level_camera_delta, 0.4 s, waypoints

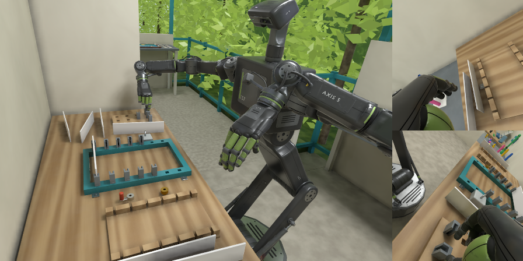R -237 507 1321, -1 100 0, 38 0 -93, 15, tips 15 26 125, 15 68 125, 7 43 74, -10 40 66, -21 39 59. L 135 327 550, 1 100 0, 80 -1 61, 96, tips 15 12 123, 21 -106 124, 4 -106 125, -13 -107 122, -28 -104 102. Base. Camera 1434, 3 43 90, 100 -7 0

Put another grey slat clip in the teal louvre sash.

R500513501500500500501t500499500i500501500m500500499l500500499 L500500500 B500500500
